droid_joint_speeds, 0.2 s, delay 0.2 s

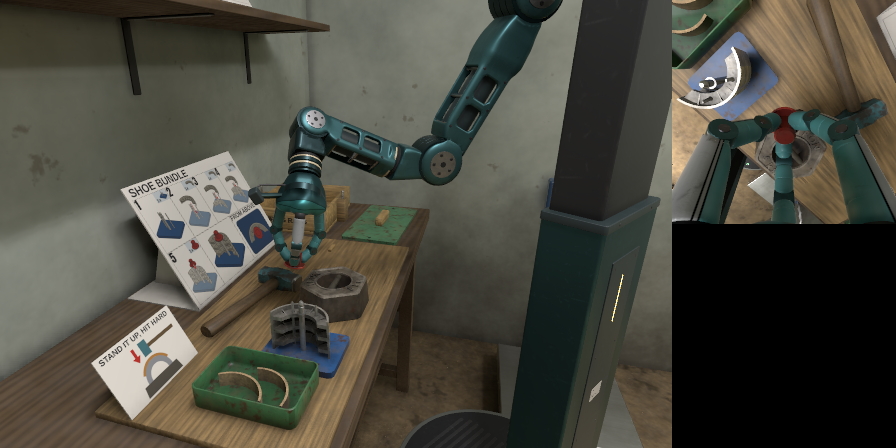R joints -62 22 92 41 -96 105, 228 442 160, 6 15 -99, 82 -57 -4, 13, tips 0 -13 151, 12 7 152, -16 9 152. Torso joints 781. Base. Camera -413 839 501, 74 -57 -35, -62 -79 -2

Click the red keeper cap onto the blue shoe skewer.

[-0.41, 0.45, -0.76, 0.00, -0.15, -0.20, 0.88, 0.000, 0.000, 0.000, 0.000, 0.000, 0.000, 0.000, 0.000, 0.000, 0.000, 0.000, 0.000, 0.00]
